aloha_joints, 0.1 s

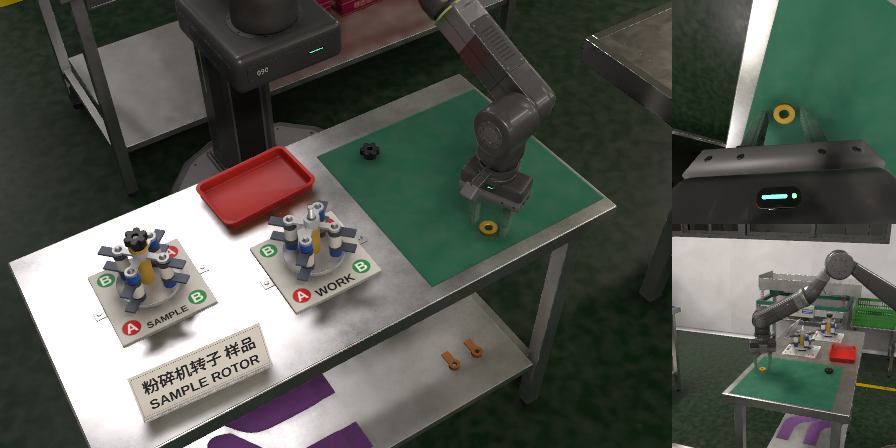R joints -11 71 49 0 60 -103, 739 64 732, 0 0 -100, -91 -41 0, 46. Torso joints 413. Base. Camera 1450 -664 1802, -59 35 -73, 54 84 -3
[-0.189, 1.240, 0.852, 0.001, 1.051, -1.804, 0.42, 0.413, 0.000, 0.000, 0.000]

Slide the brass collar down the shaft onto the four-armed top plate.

[-0.190, 1.248, 0.852, 0.001, 1.042, -1.804, 0.42, 0.413, 0.000, 0.000, 0.000]
